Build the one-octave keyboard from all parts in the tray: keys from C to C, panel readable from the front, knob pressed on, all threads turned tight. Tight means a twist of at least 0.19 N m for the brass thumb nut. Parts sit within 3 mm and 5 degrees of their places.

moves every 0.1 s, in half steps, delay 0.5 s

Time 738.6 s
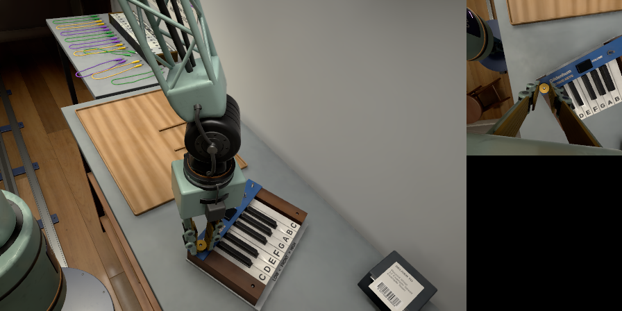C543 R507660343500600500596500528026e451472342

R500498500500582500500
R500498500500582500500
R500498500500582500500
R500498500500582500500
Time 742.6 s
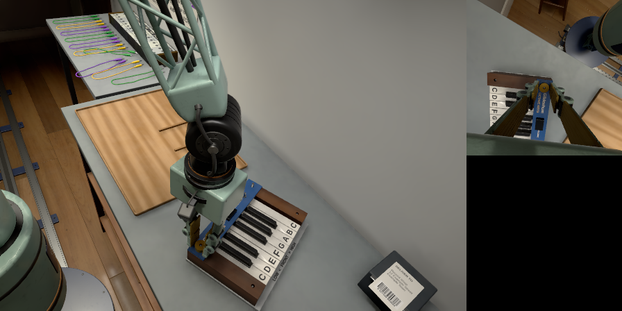C543 R507660343500600500413500550032e451472342

R500500500500474500500
R500500500500474500500
R500500500500474498500
R500500500500472498500
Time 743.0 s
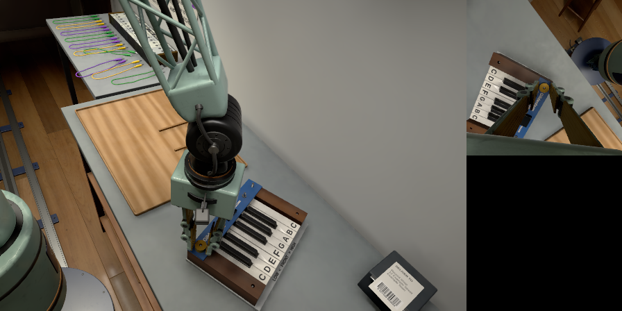C543 R507660343500600500402500519032e451472342

R500500500500472500500
R500500500500474500500
R500500500500474500500
R500500500500474500500
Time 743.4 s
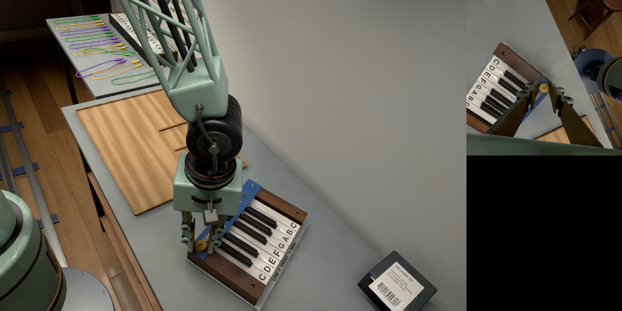C543 R507660343500600500400500500032e451472342

R500500500500468500500
R500500500500446500500
R500500500500426500500
R500502500500418500500
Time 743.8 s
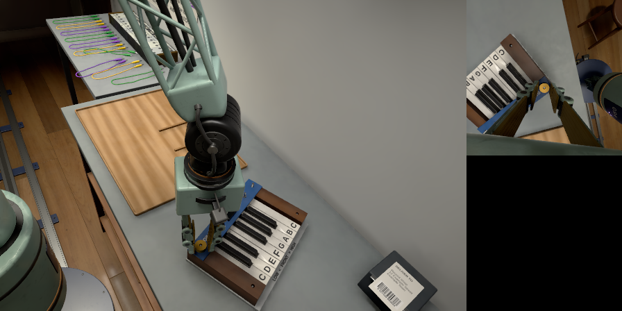C543 R507660343500600500402500479032e451472342

R500500500500416500500
R500500500500414500500
R500500500500416500500
R500500500500452500488
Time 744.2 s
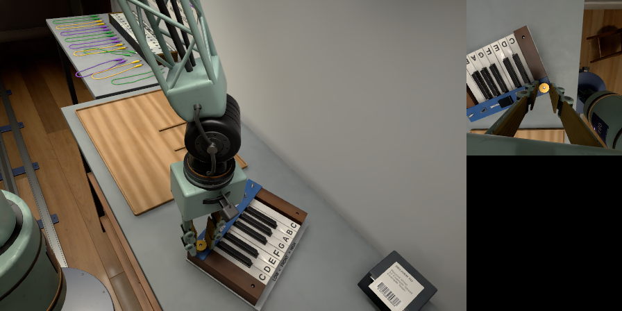C543 R507660343500600500414500449032e451472342

R500500500500518500500
R500500500500566500500
R500500500500584500500
R500500500500584500500
